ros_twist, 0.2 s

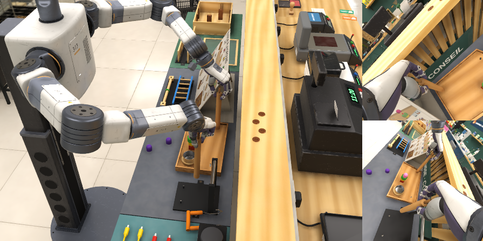R 558 -153 1027, 0 -1 -100, 29 96 -1, 15, tips 15 31 124, 23 61 125, 5 61 125, -10 41 57, -21 40 52. L 608 164 1001, 0 -1 -100, -98 20 0, 14, tips 14 -33 124, 23 -62 125, 6 -62 125, -10 -43 56, -22 -41 51. Camera 659 -1074 1887, -13 76 -64, 99 15 -2

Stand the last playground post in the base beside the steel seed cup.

right_twist: {linear: {x: 0.104, y: 0.217, z: 0.008}, angular: {x: 0.02, y: 0.01, z: 0.14}}
right_gripper: {position: 0.000}
right_thumb: {thumb_x: 0.003, thumb_y: 0.022, thumb_z: -0.009}
right_index: {index_x: -0.002, index_y: -0.015, index_z: -0.006}
right_middle: {middle_x: -0.003, middle_y: -0.015, middle_z: -0.005}
right_ring: {ring_x: -0.005, ring_y: 0.004, ring_z: -0.002}
right_little: {little_x: 0.000, little_y: 0.000, little_z: 0.000}
left_twist: {linear: {x: 0.000, y: 0.000, z: 0.000}, angular: {x: 0.00, y: 0.00, z: 0.00}}
left_gripper: {position: 0.000}
left_thumb: {thumb_x: 0.000, thumb_y: 0.000, thumb_z: 0.000}
left_index: {index_x: 0.000, index_y: 0.000, index_z: 0.000}
left_middle: {middle_x: 0.000, middle_y: 0.000, middle_z: 0.000}
left_ring: {ring_x: 0.000, ring_y: 0.000, ring_z: 0.000}
left_little: {little_x: 0.000, little_y: 0.000, little_z: 0.000}
